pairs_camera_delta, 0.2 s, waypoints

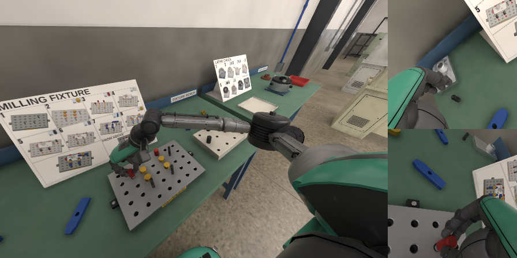R -222 147 448, -4 77 64, -98 10 -18, 10, tips 15 33 124, 24 56 125, 7 60 126, -10 43 56, -22 42 51. L -545 191 203, -4 75 65, 59 54 -59, 96, tips 15 12 123, 21 -106 124, 4 -106 125, -13 -107 122, -28 -104 102. Base. Head -26 35. Camera 477, 4 -76 -65

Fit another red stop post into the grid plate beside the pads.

R: position x=-1 y=+8 z=+7 grip=-10 thumb thumb_x=+1 thumb_y=+21 thumb_z=-8 index index_x=-3 index_y=-11 index_z=-4 middle middle_x=-2 middle_y=-12 middle_z=-5 ring ring_x=+0 ring_y=+0 ring_z=+0 little little_x=+1 little_y=-1 little_z=+1 | L: position x=+0 y=+0 z=+0 | base forward=+0 left=+0 turn_left=+0.0
